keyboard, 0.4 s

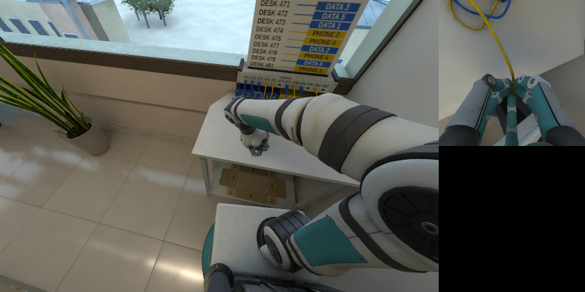R 182 529 374, 49 87 5, 19 -6 -98, 16, tips 0 -13 145, 15 -2 145, 8 10 146, -13 17 146, -10 -4 146. Base. Camera 616, 0 81 59, 100 0 0

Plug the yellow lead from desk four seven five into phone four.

> d54 f37 s3 k9 q4 l11 x15
